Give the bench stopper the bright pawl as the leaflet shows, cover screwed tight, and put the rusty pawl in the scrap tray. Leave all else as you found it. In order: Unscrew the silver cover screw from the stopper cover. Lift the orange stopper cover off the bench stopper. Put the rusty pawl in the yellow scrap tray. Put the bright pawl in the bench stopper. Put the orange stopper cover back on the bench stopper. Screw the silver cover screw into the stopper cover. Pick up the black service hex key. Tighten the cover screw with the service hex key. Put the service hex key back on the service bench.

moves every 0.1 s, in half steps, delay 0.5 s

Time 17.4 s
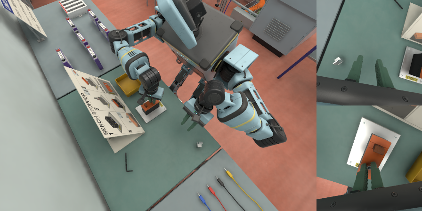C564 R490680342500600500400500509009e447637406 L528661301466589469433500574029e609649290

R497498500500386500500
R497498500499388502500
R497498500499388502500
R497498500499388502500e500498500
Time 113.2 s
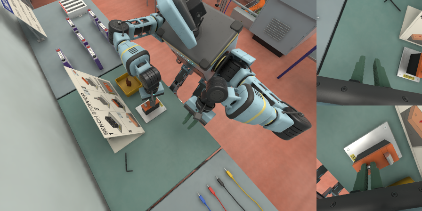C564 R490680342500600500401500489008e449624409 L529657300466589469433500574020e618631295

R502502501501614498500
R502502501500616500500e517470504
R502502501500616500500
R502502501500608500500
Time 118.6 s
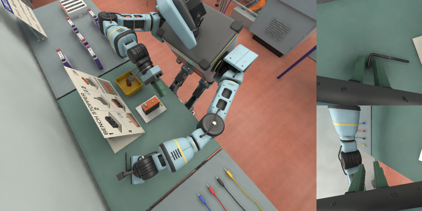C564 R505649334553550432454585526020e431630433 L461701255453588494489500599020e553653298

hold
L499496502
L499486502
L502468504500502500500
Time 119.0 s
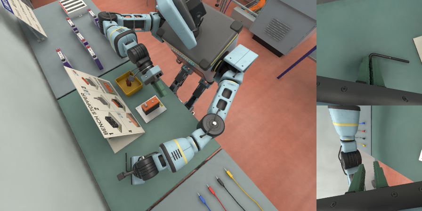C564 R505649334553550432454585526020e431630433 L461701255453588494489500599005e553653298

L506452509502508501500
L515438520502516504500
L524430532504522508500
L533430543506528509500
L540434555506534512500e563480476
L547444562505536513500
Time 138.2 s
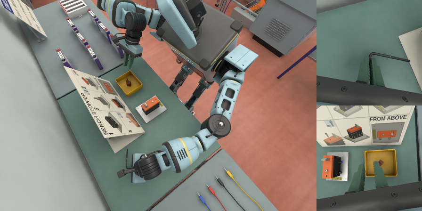C564 R457651378469588465425500567020e430616459 L462695256453588497492499600004e554651298

hold
hold
hold
L500502500500500500516
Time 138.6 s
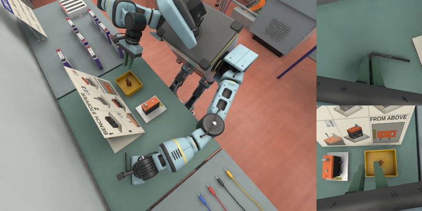C564 R457651378469588465425500567020e430616459 L461701255454588494489501599004e553653298

hold
hold
hold
L500498503
L500490503
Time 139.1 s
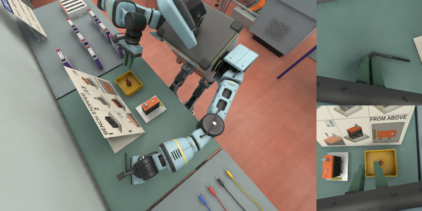C564 R457651378469588465425500567020e430616459 L461701255453588494489501599010e553653298

L500472500500500500512
L500452500
L499432502500500500516
L500414500
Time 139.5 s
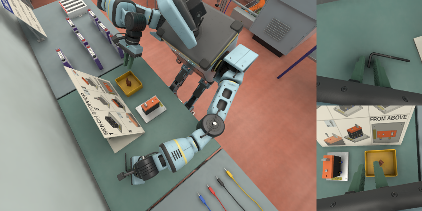C564 R457651378469588465425500567020e430616459 L462701255453588494489501599020e553653298

L500408500
L500412500
L500428500
L500450500
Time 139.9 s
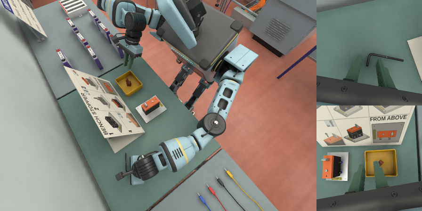C564 R457651378469588465425500567020e430616459 L462689255453588494488501599041e553648299

L500472500
L500488500
hold
hold
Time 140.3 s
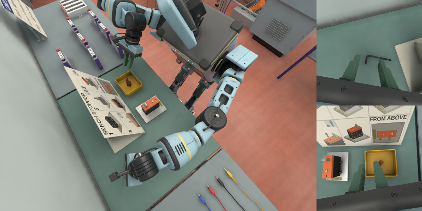C564 R457651378469588465425500567020e430616459 L462671255454588494488501599041e549639302

hold
hold
L501502498
hold
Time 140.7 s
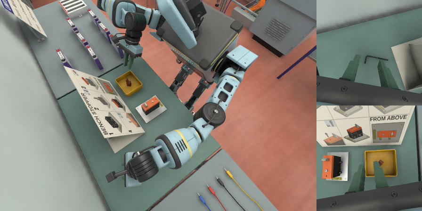C564 R457651378469588465425500567020e430616459 L462669255454588494488501599041e548637303

hold
hold
hold
hold
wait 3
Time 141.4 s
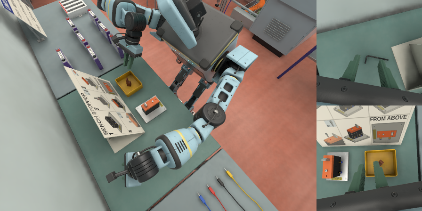C564 R457651378469588465425500567020e430616459 L462669255454588494488501599041e548637303

hold
hold
hold
hold
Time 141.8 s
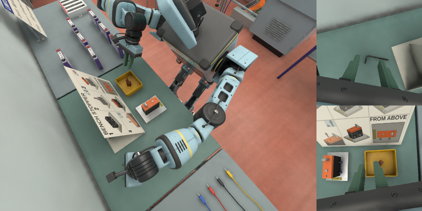C564 R457651378469588465425500567020e430616459 L462669255454588494488501599041e548637303

hold
hold
hold
hold
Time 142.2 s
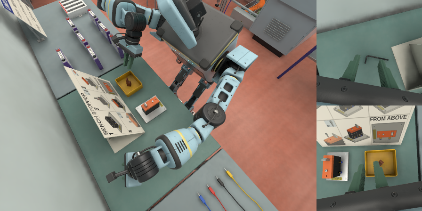C564 R457651378469588465425500567020e430616459 L462669255454588494488501599041e548637303

done
